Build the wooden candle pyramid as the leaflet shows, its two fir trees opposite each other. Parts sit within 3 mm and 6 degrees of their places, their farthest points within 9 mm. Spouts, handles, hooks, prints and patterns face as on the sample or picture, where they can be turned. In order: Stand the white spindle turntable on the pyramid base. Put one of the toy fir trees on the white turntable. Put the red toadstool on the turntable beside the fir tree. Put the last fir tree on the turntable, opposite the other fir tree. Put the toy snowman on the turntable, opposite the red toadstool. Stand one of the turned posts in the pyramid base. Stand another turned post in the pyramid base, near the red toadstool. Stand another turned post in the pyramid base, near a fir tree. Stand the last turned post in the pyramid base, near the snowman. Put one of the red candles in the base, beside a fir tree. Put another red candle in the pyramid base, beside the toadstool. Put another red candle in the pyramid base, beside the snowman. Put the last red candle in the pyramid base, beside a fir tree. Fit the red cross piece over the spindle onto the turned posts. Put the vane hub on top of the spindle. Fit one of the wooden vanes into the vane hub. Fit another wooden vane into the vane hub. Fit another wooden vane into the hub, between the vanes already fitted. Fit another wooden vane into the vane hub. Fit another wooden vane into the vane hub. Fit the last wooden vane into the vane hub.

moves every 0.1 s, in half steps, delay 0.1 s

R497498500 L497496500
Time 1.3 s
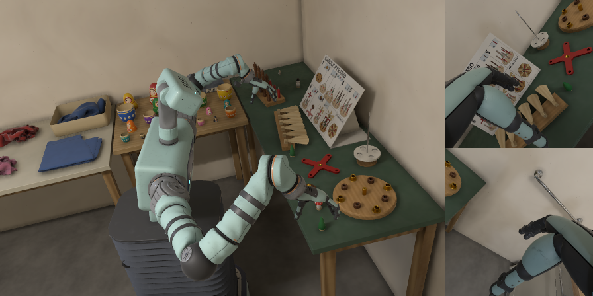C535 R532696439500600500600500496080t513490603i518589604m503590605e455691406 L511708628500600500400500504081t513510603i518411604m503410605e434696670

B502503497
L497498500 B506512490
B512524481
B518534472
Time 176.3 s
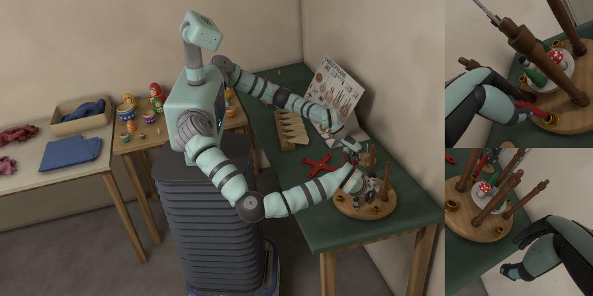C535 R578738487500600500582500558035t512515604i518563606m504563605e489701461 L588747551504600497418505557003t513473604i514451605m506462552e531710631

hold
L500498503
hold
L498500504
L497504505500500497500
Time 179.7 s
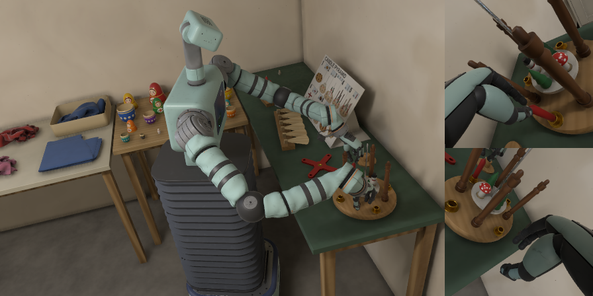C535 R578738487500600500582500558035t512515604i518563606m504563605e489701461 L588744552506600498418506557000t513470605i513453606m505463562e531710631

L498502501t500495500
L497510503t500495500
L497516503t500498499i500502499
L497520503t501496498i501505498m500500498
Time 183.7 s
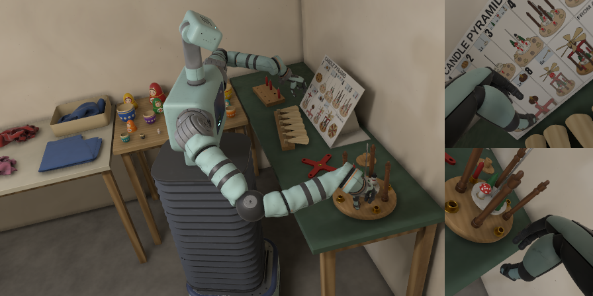C535 R578738488500600500582500558035t512515604i518563606m504563605e489701461 L554733684505600501403505476018t513482604i513440606m505463562e462685709

L465498605503480500500
L462500604502480499500
L462500604500480500500
L462502604501480502500
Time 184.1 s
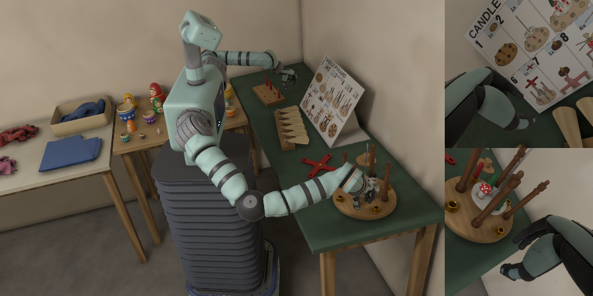C535 R578738488500600500582500558035t512515604i518563606m504563605e489701461 L548733704505600502407505465018t513482604i513440606m505463562e452685709

L462504604501480502500
L463504603502478499500
L463506603502478499500
L463508603501478502500
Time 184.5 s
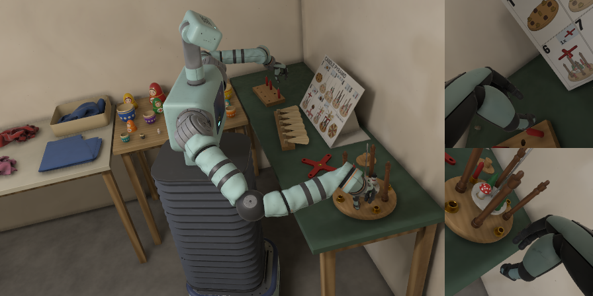C535 R578738488500600500582500558035t512515604i518563606m504563605e489701461 L540734727505600502413505451018t513482604i513440606m505463562e444685707

L463512603501476502500
L465516602500474500500
L467522601502474499500
L469528594503478500500
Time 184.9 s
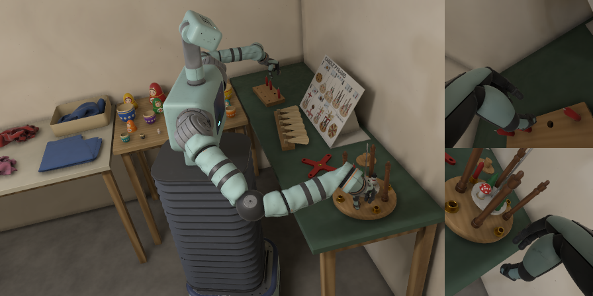C535 R578738488500600500582500558035t512515604i518563606m504563605e489701461 L532738752504600503425505434018t513482604i513440606m505463562e445686707

L472532583501482502500
L480530558500488500500
L488524533
L494512515
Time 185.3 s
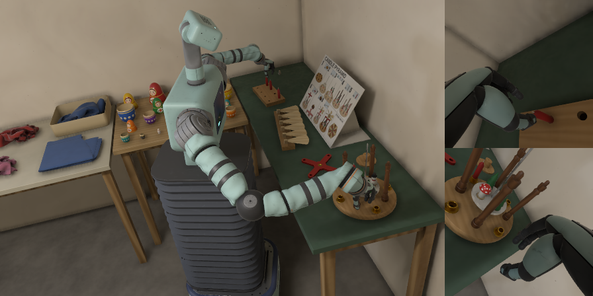C535 R578738488500600500582500558035t512515604i518563606m504563605e489701461 L528745766504600503431505428018t513482604i513440606m505463562e449690707

L497502503
hold
hold
L499510498
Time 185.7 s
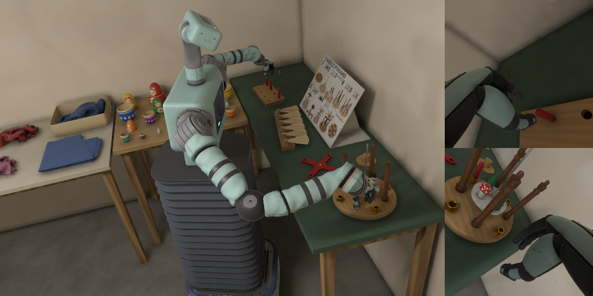C535 R578738488500600500582500558035t512515604i518563606m504563605e489701461 L527746766504600503431505428018t513482604i513440606m505463562e450690707

L497524497
L500534497
L499540498t500497500i500504500
L499534498t500495500i500506500
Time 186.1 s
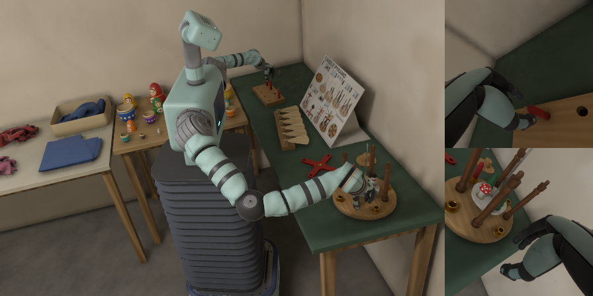C535 R578738488500600500582500558035t512515604i518563606m504563605e489701461 L528753766504600503431505428017t513481604i513440606m505463562e452695706

L497524497i500506500
L497512497t500496500i500506500
Lt500496500i501506500
L497496500t500496500i501506500
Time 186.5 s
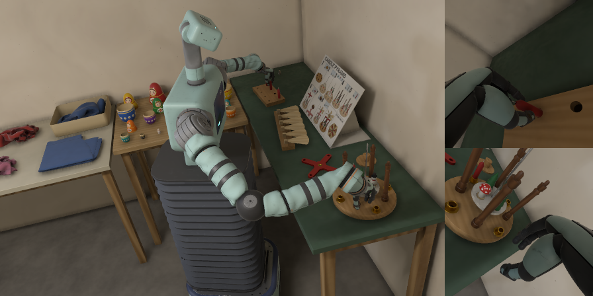C535 R578738488500600500582500558035t512515604i518563606m504563605e489701461 L528757766504600503431505428008t513476604i513448606m505463562e453697705

Lt500496500i501506500
Lt500496500i501506500
Lt500497499i500504498
Lt501493498i501508497m500500499
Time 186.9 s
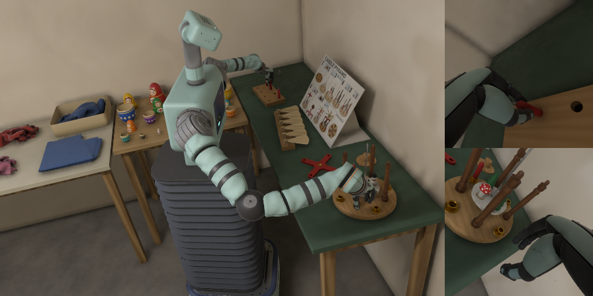C535 R578738488500600500582500558035t512515604i518563606m504563605e489701461 L528757766504600503431505428005t513474605i514452606m505463562e453697705

L499494498t501489496i502511495m500500497
L499488498i502510496
L497480497t501488497i502511496m500500497
L497472497m500500497
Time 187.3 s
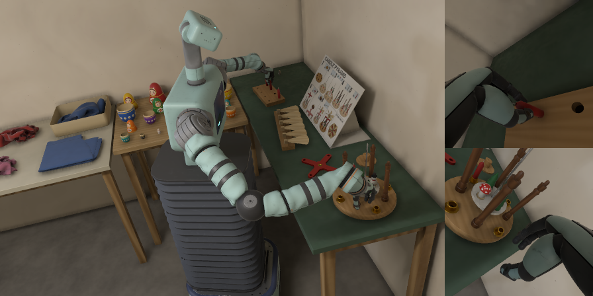C535 R578738488500600500582500558035t512515604i518563606m504563605e489701461 L528755766504600503431505428003t513474604i514452605m505463559e452696705

L499466496
L512470480
L526478460i501512496m500500498
L543480436500504500500
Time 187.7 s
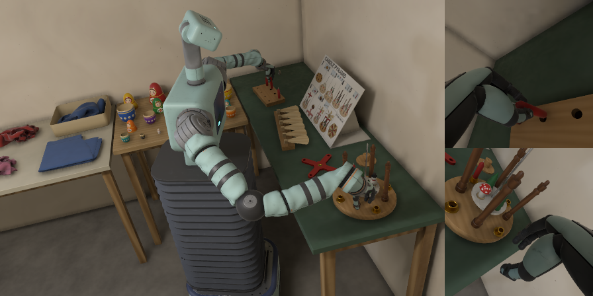C535 R578738488500600500582500558035t512515604i518563606m504563605e489701461 L531750762504600504431505428003t513473604i514452606m505463557e451693706

L552478418500510500500
L552476410500516500500m500500498
L551476405499520498500
L547476404499522498500e513506500
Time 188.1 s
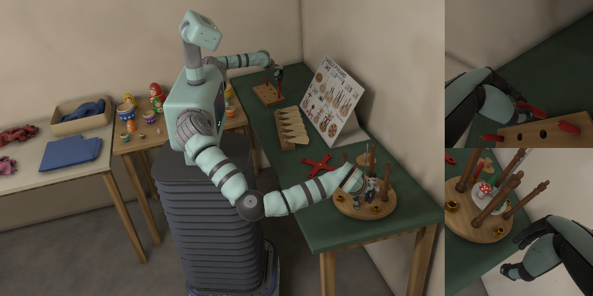C535 R578738488500600500582500558035t512515604i518563606m504563605e489701461 L542746743504600504424505436003t513473605i513452606m505463554e452692707

L544474403500522500500m500499498
L543472402498522501500
L540472401497522500500
L536472400497522500500
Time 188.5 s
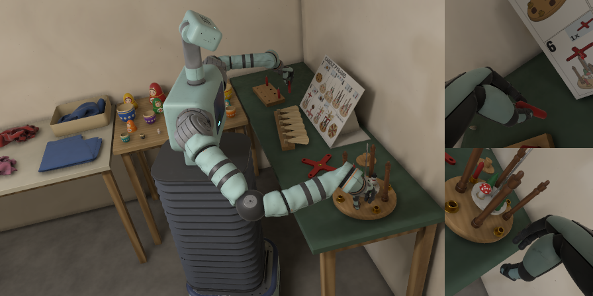C535 R578738488500600500582500558035t512515604i518563606m504563605e489701461 L552741722504600503414505449004t513473605i513452606m505462553e456692707

L532470398499522498500
L529470398499520498500
L529468398498518501500
L527468397498518501500
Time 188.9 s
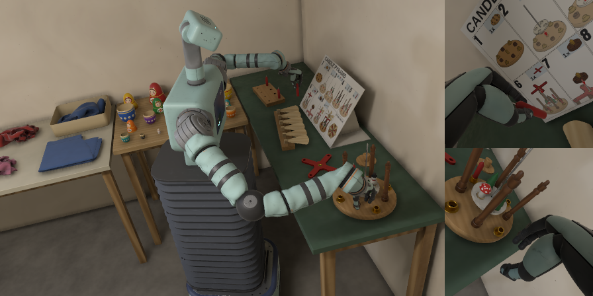C535 R578738488500600500582500558035t512515604i518563606m504563605e489701461 L560735700504600502408505462004t513473605i513452606m505462553e464690708

L524468397497520500500
L521468397499520498500
L518470397499518498500
L515468396497518500500
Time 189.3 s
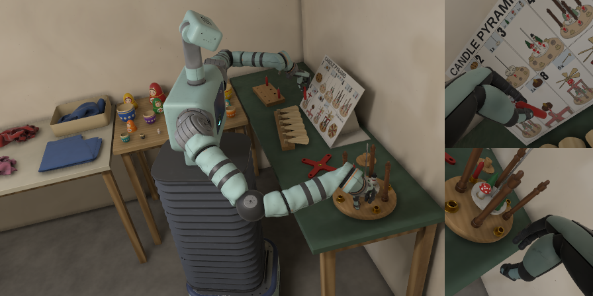C535 R578738488500600500582500558035t512515604i518563606m504563605e489701461 L565729680505600502404505474004t513473605i513452606m505462553e472688708

L514468395498518501500
L511468395498518501500
L510470393497518500500e572516474
L507470393497518500500e574528464
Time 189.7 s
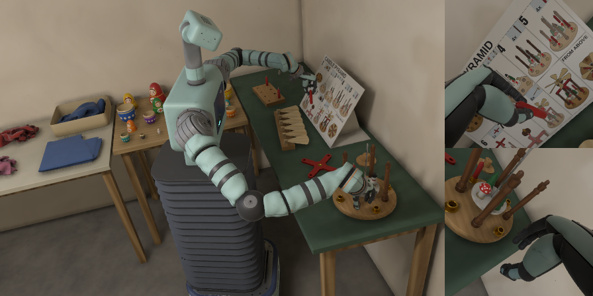C535 R578738488500600500582500558035t512515604i518563606m504563605e489701461 L568723654505600501401505488004t513473605i513452606m505462553e490688704

L506470394500518500500
L503470394500518500500
L501472392497518500500
L499474392497518500500
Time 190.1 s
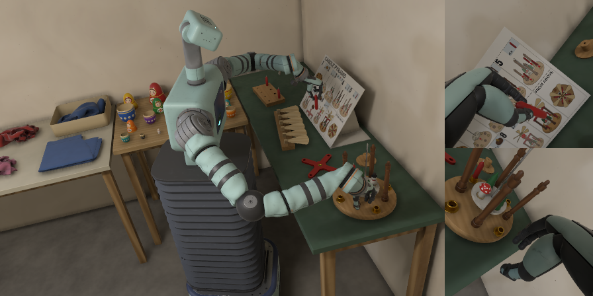C535 R578738488500600500582500558035t512515604i518563606m504563605e489701461 L569717630505600500400505501004t513473605i513452606m505462553e507692694

L497476393498518501500
L496478394498518501500
L494480393499518498500e565514422
L491480393499520498500e560514416
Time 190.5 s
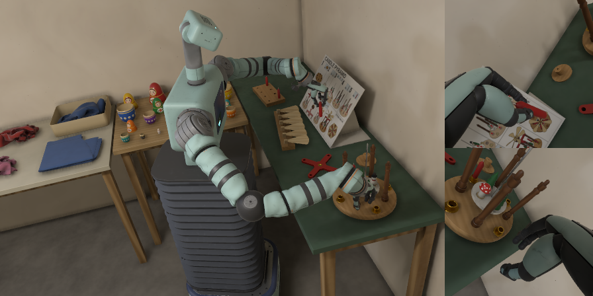C535 R578738487500600500582500558035t512515604i518563606m504563605e489701461 L569713607505600499401505515004t513473605i513452606m505462553e523694678

L491482393498520501500e553508414
L490488394498520501500
L489492392499520498500
L487496394499520498500
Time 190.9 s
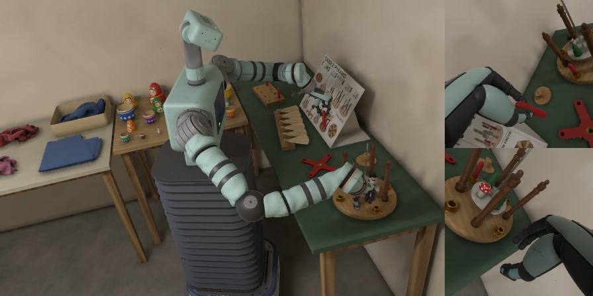C535 R578738487500600500582500558035t512515604i518563606m504563605e489701461 L568711586504600499404504528004t513473605i513452606m505462553e532695664

L487500394497520500500
L488506395497520500500
L488514395497522500500
L490524397497522500500
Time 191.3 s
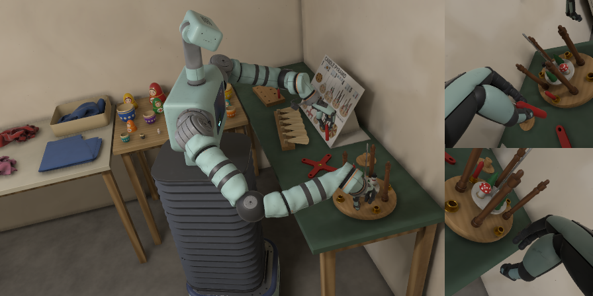C535 R578738487500600500582500558035t512515604i518563606m504563605e489701461 L565712558504600498410504544004t513473605i513452606m505462553e538696640

L491534401499520498500t503488496i502511496
L494546409499516498500
L499558415497512500500
L505572425497508500500
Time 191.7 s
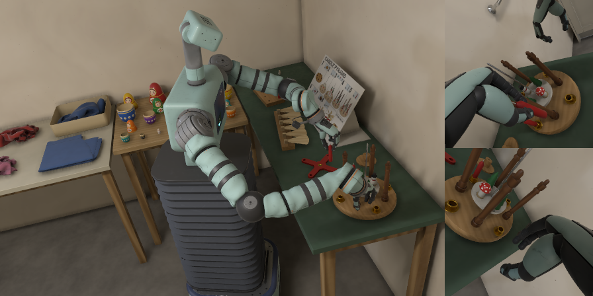C535 R578738487500600500582500558035t512515604i518563606m504563605e489701461 L564723537503600498417504555004t514473604i514452606m505462553e536699623

L510580437497504500500
L515584456
L518580472
L516564484t501489497
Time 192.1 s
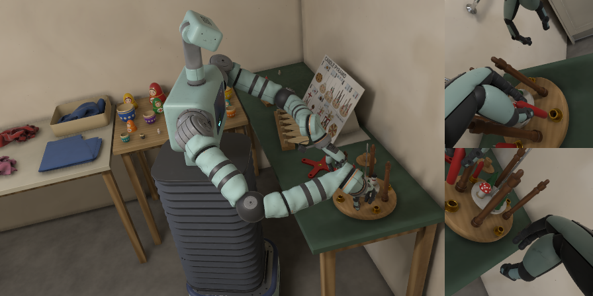C535 R578738487500600500582500558035t512515604i518563606m504563605e489701461 L567740525503600498418504557004t514473604i514452606m505462553e532703613

L511544494
L506524501
hold
hold
